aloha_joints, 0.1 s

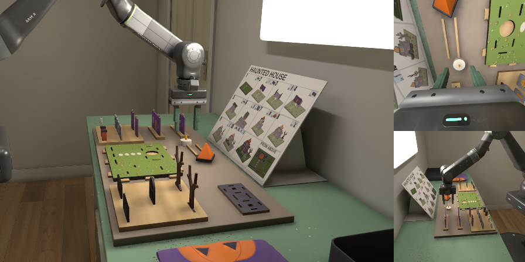R joints 1 57 66 0 58 99, 670 -76 78, 0 0 -100, -99 17 0, 50. Torso joints 477. Base. Camera 165 -1072 366, 46 85 -26, 88 -47 4
[0.018, 0.986, 1.146, 0.001, 1.007, 1.726, 0.46, 0.477, 0.000, 0.000, 0.000]

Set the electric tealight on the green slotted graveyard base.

[0.018, 1.004, 1.146, 0.001, 0.990, 1.726, 0.46, 0.477, 0.000, 0.000, 0.000]
